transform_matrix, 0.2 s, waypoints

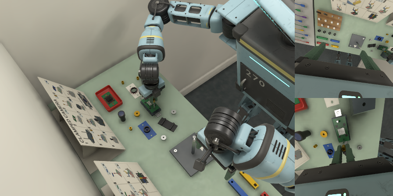R 399 -337 108, 1 0 -100, -100 0 -1, 13. L 485 116 405, 0 0 -100, 0 -100 0, 110. Base. Camera 761 294 1208, -26 -50 -83, -81 58 -9
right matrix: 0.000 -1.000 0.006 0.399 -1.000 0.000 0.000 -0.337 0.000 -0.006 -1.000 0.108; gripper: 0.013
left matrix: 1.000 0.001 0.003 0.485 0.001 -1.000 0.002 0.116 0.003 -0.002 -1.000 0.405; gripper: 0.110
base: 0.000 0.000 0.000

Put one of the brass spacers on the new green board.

right matrix: -0.001 -1.000 0.006 0.399 -1.000 0.001 0.001 -0.337 -0.001 -0.006 -1.000 0.103; gripper: 0.000
